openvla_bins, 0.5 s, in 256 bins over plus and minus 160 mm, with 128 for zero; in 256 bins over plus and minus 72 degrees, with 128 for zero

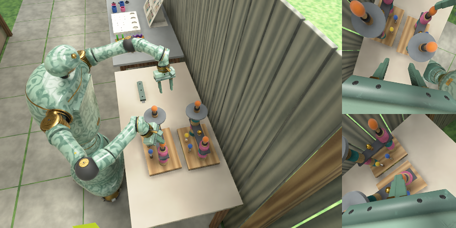R -48 146 1216, 52 47 71, -15 87 -47, 0. L -28 -139 1299, 9 79 60, -93 28 -22, 52. Base. Camera 1309, 0 -62 -79

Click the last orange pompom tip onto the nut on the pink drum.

128 134 135 128 128 128 0 128 128 128 128 128 128 121 128 128 128
